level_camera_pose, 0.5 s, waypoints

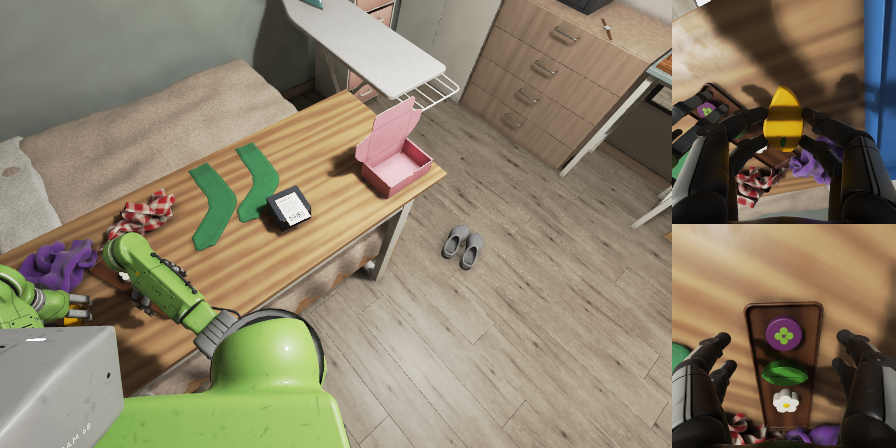R -453 992 377, -5 100 3, -47 0 -88, 119, tips 19 -68 147, 18 68 147, -18 67 147, -18 -68 147. L -608 895 264, -3 99 10, -95 0 -31, 35, tips 19 26 146, 18 -25 146, -18 -26 146, -18 26 146. Base. Camera 1057, 5 85 53, 100 -5 0
R387748344495600503453500412119t500500500i500500500m500500500r500500500 L348724316497599510405500469035t500500500i500500500m500500500r500500500 B500500500

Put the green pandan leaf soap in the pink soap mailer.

R382747347496600506421501439084t500514500i500478500m500477500r500523500 L348724316497599510405500469020t500488496i500517494m500518494r500482494
